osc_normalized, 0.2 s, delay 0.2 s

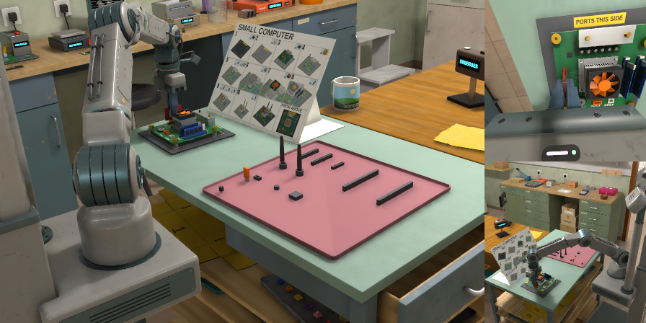R 457 512 60, 0 0 -100, 2 -100 0, 5. Base. Camera -264 -983 626, 49 77 -41, 83 -56 -6

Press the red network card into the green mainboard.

[0.000, 0.000, -0.028, 0.000, 0.000, 0.000, 1.00, 0.000, 0.000, 0.000]
